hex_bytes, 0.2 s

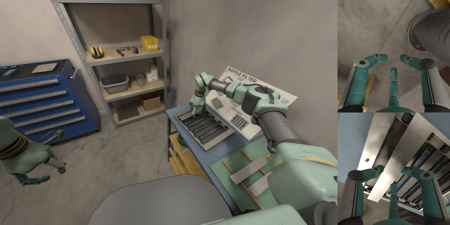R 182 527 558, 0 100 0, 52 0 -85, 42, tips 0 -33 147, 22 14 145, -24 14 145. L -411 428 151, 0 100 1, 100 0 1, 34, tips 0 25 147, 22 -12 146, -21 -13 147. Base. Camera 1432, 0 68 73, 100 0 0

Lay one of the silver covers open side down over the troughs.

7FF808812800800800CF4800800800800800800800800800800800800800800800C31800800800800800800800800800800800800
